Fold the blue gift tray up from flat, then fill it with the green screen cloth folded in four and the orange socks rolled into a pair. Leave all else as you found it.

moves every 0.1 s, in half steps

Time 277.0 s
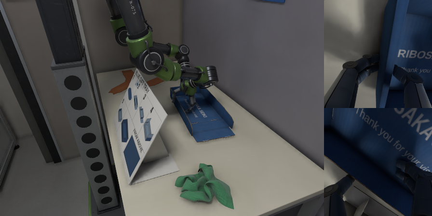C532 R521647494469595509578531445075t500454645i512546646m488545647e484563440 L531652538502600494523493403006t500519645i512496645m488496644e448564539

Rt500500501 Lt500496499m500502499
R497508497
Ri500508501 Lm500502499
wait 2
Rt500501499 L498506498t500498500i500502500m500501500
Ri500509501 L498504498t500501500i500501500m500501500
L498502498t500502500i500499500m500498500
L498500500t500503500i500497500m500497500
L498496498t500504500i500496500m500496500
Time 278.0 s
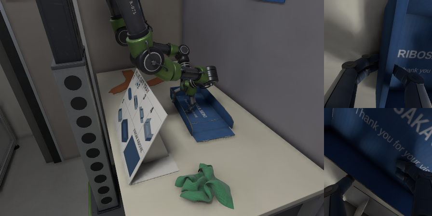C532 R521647494469595509578531445075t500453645i512545646m488545647e484563440 L531652538502600494523493403010t500521645i512494645m488494645e448564539

L498490500t500509501i500487501m500487501
L498482500t500512501i500482501m500483502
Ri500510501 L498474500t500507501i500484501m500484502
L498466500t500501500m500490501
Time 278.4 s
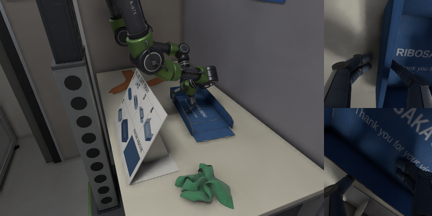C532 R521647494469595509578531445075t500453645i512545646m488545647e484563440 L531649538502600494523494403036t500531646i512478646m488478647e447565538

L498460500t500496500i500495500m500495500
L500456500
Ri500510501 L500456500t500498500
L500462500m500499500
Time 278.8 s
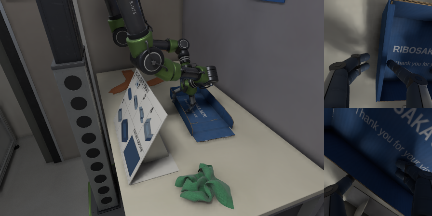C532 R521647494469595509578531445075t500453645i512545647m488545647e484563440 L531642538502600494522494403036t500527646i512474646m488475646e445565538

Rt500501501 L498468500
R495510497
L498488500
R495508497t500501500i500511501
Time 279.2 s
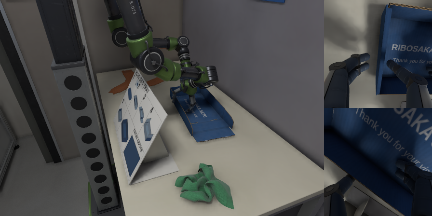C532 R521647494469595509578531445075t500453646i512545647m488545647e484563440 L531639538502600494522494403036t500527646i512474646m488474646e444565538

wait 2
Ri500511500 L500500498
L500498498
R495498497e509488504 L500488498e502490500
R495482497e509470504 L500472500e502472500
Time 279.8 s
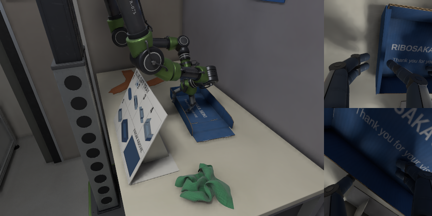C532 R521647494469595509578531445074t500454646i512546647m488545647e484563440 L531639538502600494523494403036t500527646i512474646m488474646e444565538

R497462497e507454504 L500454500e500456500
R498444498e506444501 L498442500e500446500
R498440500t500499500i500494500e504442501 L497440497e500442500
R496450499i500491500e505446503 L497450497e502446500
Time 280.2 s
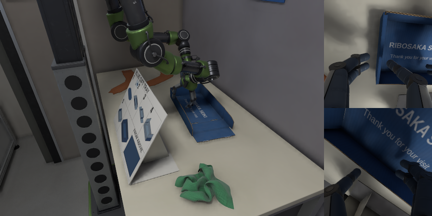C532 R520639494467594509577532445078t500454646i512552647m488545647e485556440 L531630538502600494522494403036t500527646i512474646m488474646e444558538

R496470499i500491500
hold
hold
hold
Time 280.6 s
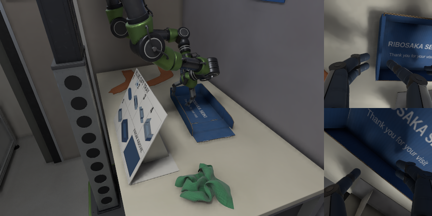C532 R520637494467594509577532445075t500453646i512546647m488545647e485552440 L531627537502600494522494403036t500527646i512474646m488474646e444553538

hold
hold
hold
L498498502
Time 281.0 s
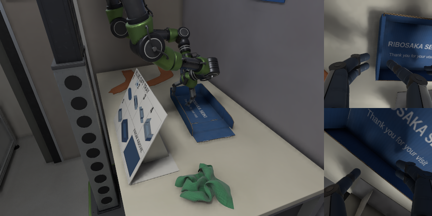C532 R520637494467594509577532445075t500453646i512546647m488545647e485552440 L531627537502600494522494403036t500527646i512474646m488474646e444553538

B500499500
L497500505 B500498500
L497500505 B500497500
L494500507 B500496500
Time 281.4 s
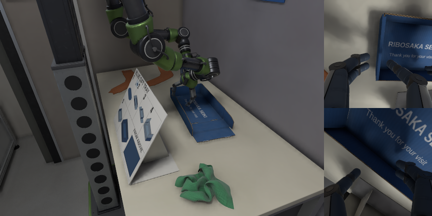C532 R520637493467594509577532445075t500453646i512546647m488545647e485552440 L531627538502600494522494403036t500527646i512474646m488474646e444553537

L494498509 B500495500
L493498513 B500494500
L493498515 B500493500
L492498519 B500492500
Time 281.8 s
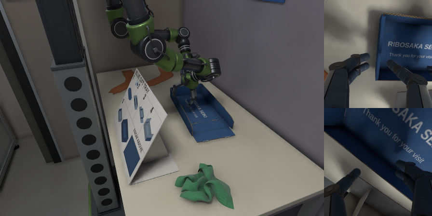C532 R521637490467594509577532445075t500453646i512546647m488545647e486552438 L531627537502600494523493403036t500527646i512474646m488474646e445553535

L492500521 B500491500
L491498523 B500490500
L491500525 B500489500
L490498527 B500489500
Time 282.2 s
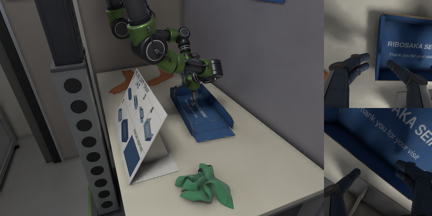C532 R522637486467594509577532445075t500453646i512546647m488545647e487552434 L531627537502600494523493403036t500527646i512474646m488474646e446553532

L490498529 B500488500
L487498530 B500487500
L487498532 B500486500
L487500532 B500486499
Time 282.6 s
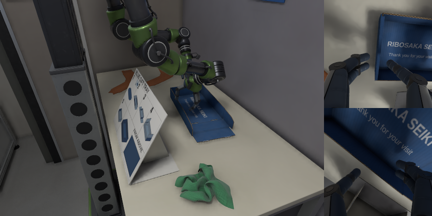C532 R524637481467594509577532445075t500453646i512546647m488545647e489552429 L531627537502600494522493403036t500527646i512474646m488474646e447553527

L486500536 B500485499
L486500538 B500484500
L485498540 B500484500
L485498540 B500484500
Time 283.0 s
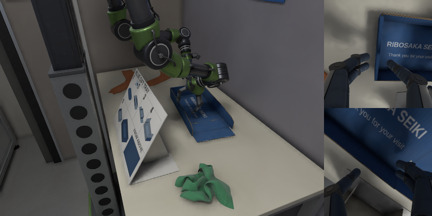C532 R526637475467594509577532445075t500453646i512546647m488545647e491552423 L531627536502600494522493403036t500527646i512474646m488474646e450553522

L483498539 B500483500
R498498500 L485500542 B500482500
L483498541 B500482500
L485498544 B500483500
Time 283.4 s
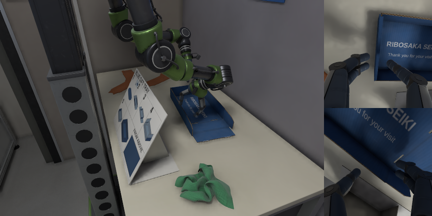C532 R528637468467594509577532445075t500453646i512546647m488545647e493552416 L531627536502600494522493403036t500527646i512474646m488474646e452553517

L485498544 B500482500
L484500546 B500482500
L484500546 B500481500
L482498545 B500482500
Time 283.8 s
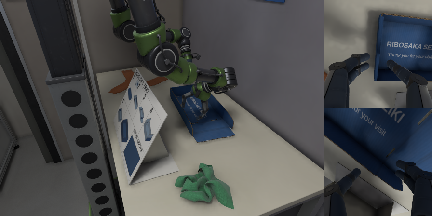C532 R531637461467594509577532445075t500453646i512546647m488545647e495552409 L531628536502600494522493403036t500527646i512474646m488474646e456553511

L483498543 B500482499
L483498543 B500482499
L482498545 B500482500
L484498546 B500482500
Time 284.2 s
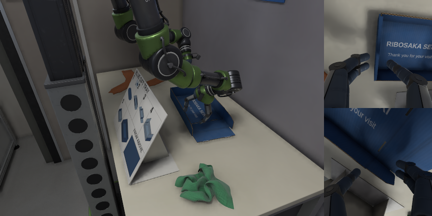C532 R533637454467594509577532445075t500453646i512546647m488545647e497552401 L531627536502600494522493403036t500527646i512474646m488474646e459553506

L485498544 B500482500
L485498542 B500482500
L484500539 B500483500
L486498540 B500484500
